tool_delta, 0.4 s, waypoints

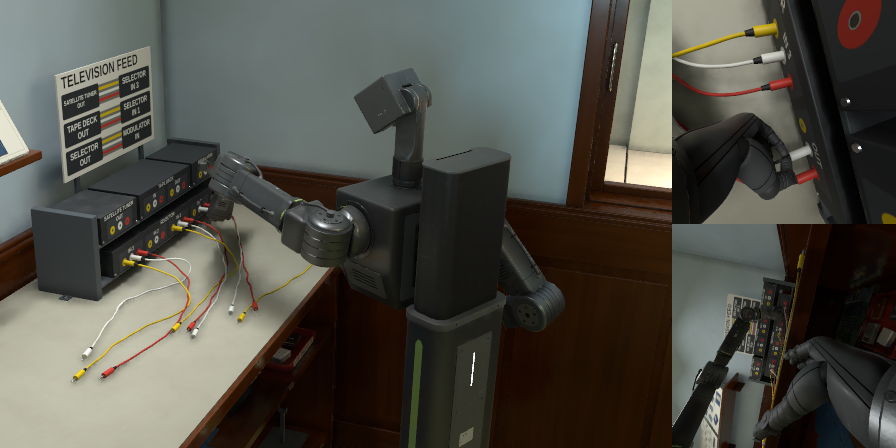R 121 897 2018, -65 -50 -57, -73 18 66, 81, tips 13 -11 103, 18 89 104, 4 90 105, -10 90 102, -23 87 86. L -316 845 2275, -30 45 84, 17 -84 51, 0, tips 14 -31 91, 16 -45 92, 6 -38 53, -8 -35 48, -18 -35 43. Base. Camera 892, 1 36 93, 100 -3 0

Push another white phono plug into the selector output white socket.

R500501500500500500500t500500500i500500500m499500500r500500500l500501500 L501499501500500500510t500509501i499488499m500501509r500501505l501502506 B500500500
